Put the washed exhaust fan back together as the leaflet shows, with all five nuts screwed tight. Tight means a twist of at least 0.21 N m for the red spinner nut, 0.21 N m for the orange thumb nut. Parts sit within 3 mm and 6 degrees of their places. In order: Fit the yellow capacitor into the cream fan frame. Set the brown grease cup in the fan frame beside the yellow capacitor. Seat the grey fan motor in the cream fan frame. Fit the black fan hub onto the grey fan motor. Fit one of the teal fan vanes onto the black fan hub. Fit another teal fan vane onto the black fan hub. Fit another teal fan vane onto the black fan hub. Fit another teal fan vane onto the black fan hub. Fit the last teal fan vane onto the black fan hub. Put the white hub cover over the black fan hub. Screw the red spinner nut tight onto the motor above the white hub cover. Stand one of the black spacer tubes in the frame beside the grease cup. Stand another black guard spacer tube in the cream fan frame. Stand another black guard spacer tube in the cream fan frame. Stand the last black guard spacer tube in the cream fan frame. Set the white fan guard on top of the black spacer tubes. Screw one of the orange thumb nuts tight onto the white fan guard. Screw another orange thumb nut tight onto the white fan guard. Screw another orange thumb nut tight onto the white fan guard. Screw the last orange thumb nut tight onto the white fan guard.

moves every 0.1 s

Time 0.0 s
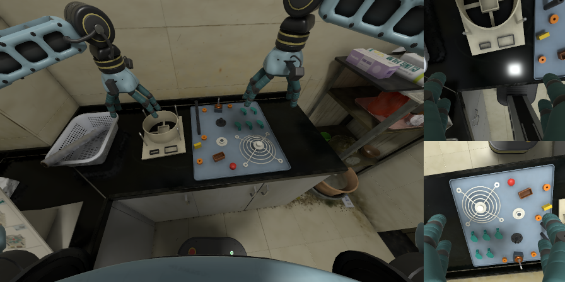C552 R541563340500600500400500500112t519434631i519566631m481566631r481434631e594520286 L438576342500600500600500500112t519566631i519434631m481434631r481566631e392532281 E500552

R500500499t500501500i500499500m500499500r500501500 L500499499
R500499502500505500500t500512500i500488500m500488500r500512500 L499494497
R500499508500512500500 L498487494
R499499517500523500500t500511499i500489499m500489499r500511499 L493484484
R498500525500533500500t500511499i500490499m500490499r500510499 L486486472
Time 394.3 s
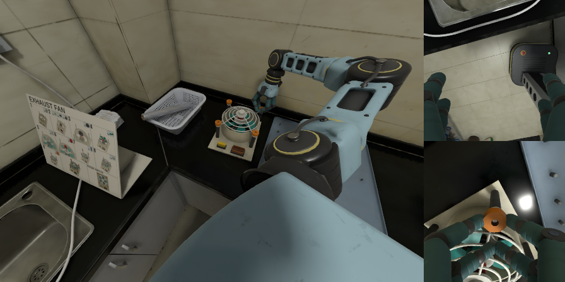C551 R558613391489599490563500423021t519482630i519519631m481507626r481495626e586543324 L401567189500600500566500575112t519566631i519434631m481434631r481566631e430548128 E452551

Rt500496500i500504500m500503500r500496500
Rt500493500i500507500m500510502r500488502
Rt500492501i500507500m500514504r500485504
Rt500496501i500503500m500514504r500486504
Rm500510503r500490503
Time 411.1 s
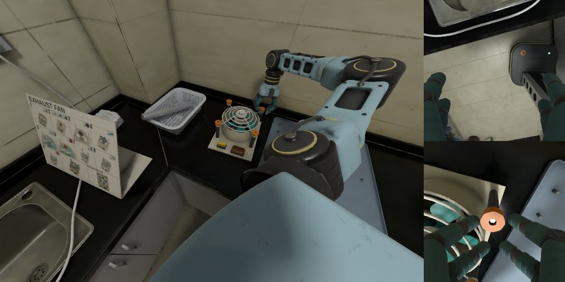C551 R561613389499599485600500490036t517473631i519526631m481516629r481484628e585543326 L401567189500600500566500575112t519566631i519434631m481434631r481566631e430548128 E452551

Rt501500500m500509502r500490502
hold
Rm500504501r500496501
hold
hold
R500490499t500499500i500501500m500502500r500498500
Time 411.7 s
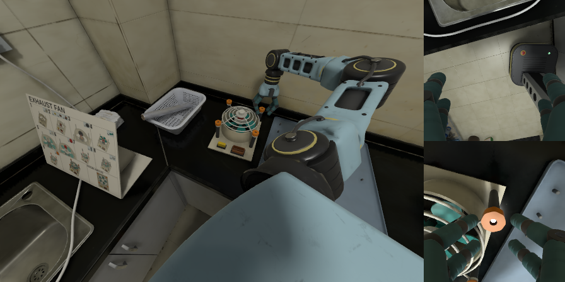C551 R561613389499599485600500490038t518473631i519527631m481526631r481474631e585543326 L401567189500600500566500575112t519566631i519434631m481434631r481566631e430548128 E452551

R500480499e503499496
R500466499e504500495
R500456498
R499450493
R497449486500500500500
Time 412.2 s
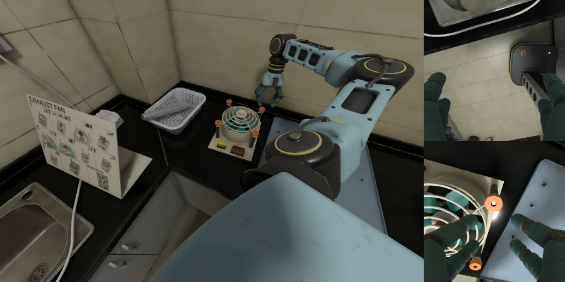C551 R561601388499599485600500490039t518472631i519528631m481528631r481472631e587543324 L401567189500600500566500575112t519566631i519434631m481434631r481566631e430548128 E452551

R494453474
R491459462
R489469450
R488478443
R488485443
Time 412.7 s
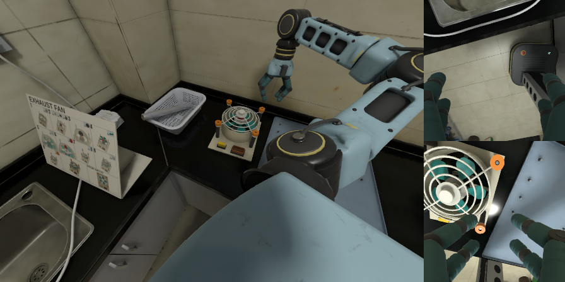C551 R558583375499599486600500490039t518472631i519528631m481528631r481472631e593536312 L401567189500600500566500575112t519566631i519434631m481434631r481566631e430548128 E452551

R488488447
R490491458
R493494470
R496497483
hold
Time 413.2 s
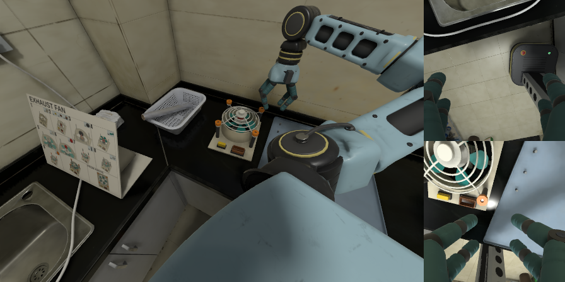C551 R554578355499599486600500490039t518472631i519528631m481528631r481472631e598533301 L401567189500600500566500575112t519566631i519434631m481434631r481566631e430548128 E452551

hold
hold
hold
hold
hold
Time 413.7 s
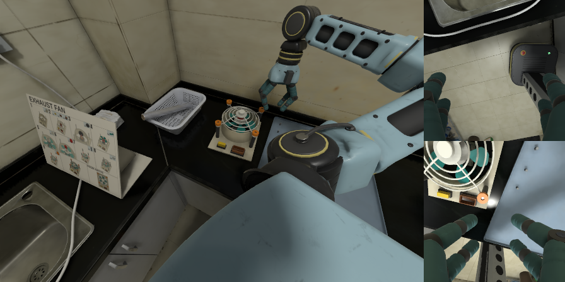C551 R553578355499599485600500490039t518472631i519528631m481528631r481472631e598533301 L401567189500600500566500575112t519566631i519434631m481434631r481566631e430548128 E452551

hold
hold
hold
hold
hold
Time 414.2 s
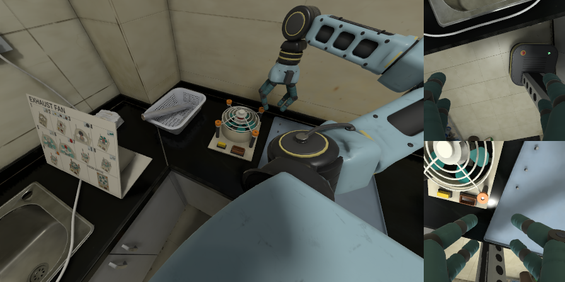C551 R553578355499599485600500490039t518472631i519528631m481528631r481472631e598533301 L401567189500600500566500575112t519566631i519434631m481434631r481566631e430548128 E452551

done
